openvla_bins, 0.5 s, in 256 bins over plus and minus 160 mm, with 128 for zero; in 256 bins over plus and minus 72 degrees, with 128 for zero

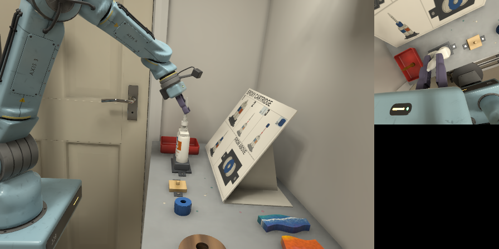R -4 -48 831, 47 87 15, -15 25 -96, 10. Camera 1222, 9 -96 -26

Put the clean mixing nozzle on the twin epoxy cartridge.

127 135 130 127 128 128 1
